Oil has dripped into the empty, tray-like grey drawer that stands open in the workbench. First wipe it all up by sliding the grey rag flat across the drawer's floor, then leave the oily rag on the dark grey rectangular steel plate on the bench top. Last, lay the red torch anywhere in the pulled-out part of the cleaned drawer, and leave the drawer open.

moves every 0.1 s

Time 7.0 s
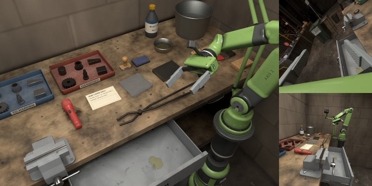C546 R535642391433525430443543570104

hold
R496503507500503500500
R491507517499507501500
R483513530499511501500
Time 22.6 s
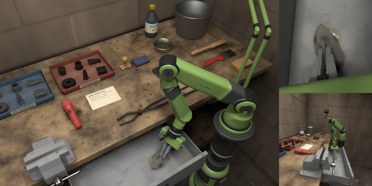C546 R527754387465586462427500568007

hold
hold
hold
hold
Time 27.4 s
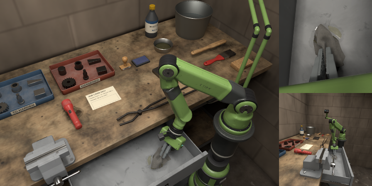C546 R527754387465586462427500568007

hold
hold
hold
hold
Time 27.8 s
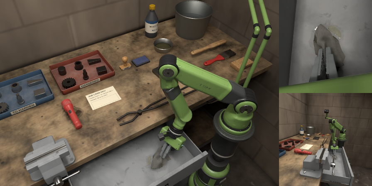C546 R527754387465586462427500568007

hold
hold
hold
hold
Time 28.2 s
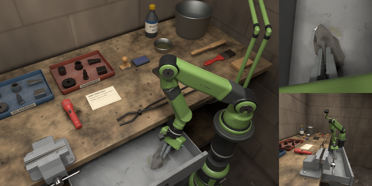C546 R527754387465586462427500568007

hold
hold
hold
hold
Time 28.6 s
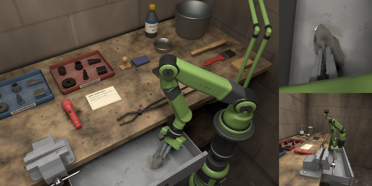C546 R527754387465586462427500568007

hold
hold
hold
hold
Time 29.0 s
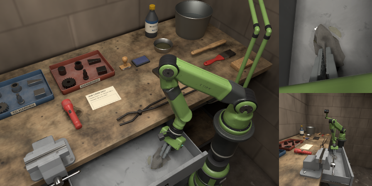C546 R527754387465586462427500568007

hold
hold
hold
hold
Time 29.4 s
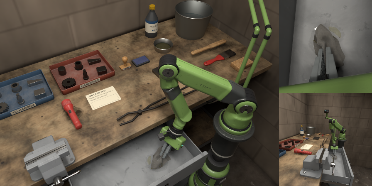C546 R527754387465586462427500568007

hold
hold
hold
hold
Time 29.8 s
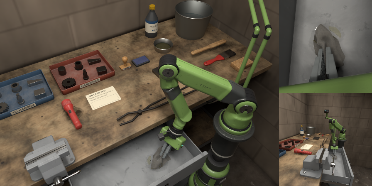C546 R527754387465586462427500568007

hold
hold
hold
hold
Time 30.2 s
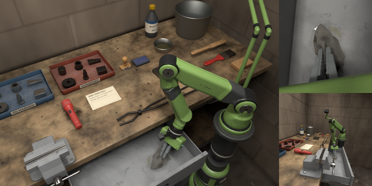C546 R527754387465586462427500568007

hold
hold
hold
hold
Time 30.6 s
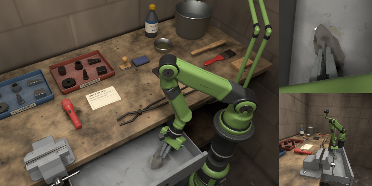C546 R527754387465586462427500568007

hold
hold
hold
hold
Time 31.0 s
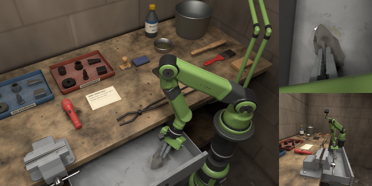C546 R527754387465586462427500568007

hold
hold
R497501498
R495501497
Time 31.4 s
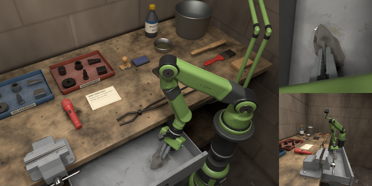C546 R526754387465586462427500568007

R493501495
R492501493
R491501493
R491501493
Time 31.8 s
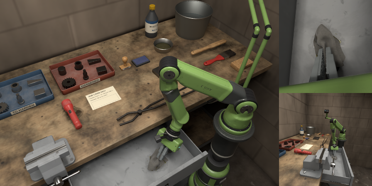C546 R523754384465586463427500568007

R491501493
R491501493
R491501493
R491501493
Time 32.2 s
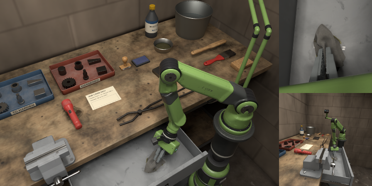C546 R520754381465586463427500568007

R491500493
R490501493
R490501494
R490501494
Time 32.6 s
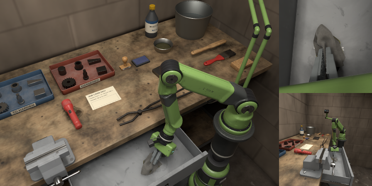C546 R515754379465586463427500568007

R489501493
R489501493
R490501493
R490501493
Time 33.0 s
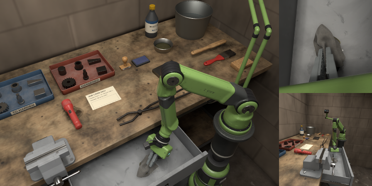C546 R511754376465586463427500568007

R489501492
R488501491
R488501491
R488501490
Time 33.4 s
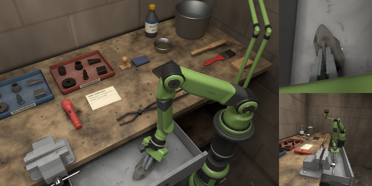C546 R506754373465586463427500568007

R492501490
R497501489499500499500
R504501488498500497500
R511501488497499496500
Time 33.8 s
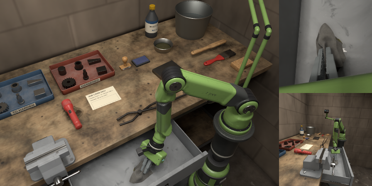C546 R506754368467586461427503568007

R517501491497499497500
R520501496498500498500
R522501503499500498500
R523501510
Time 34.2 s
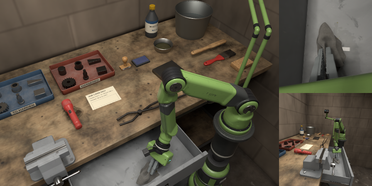C546 R514754368469586459427506568007

R524501513
R524501513
R524501514
R523501514
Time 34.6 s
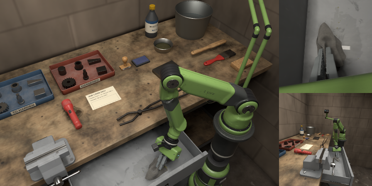C546 R524754374469586459427506568007

R522501514
R518501514500500500500
R511501517501500501500
R503501520502500502500
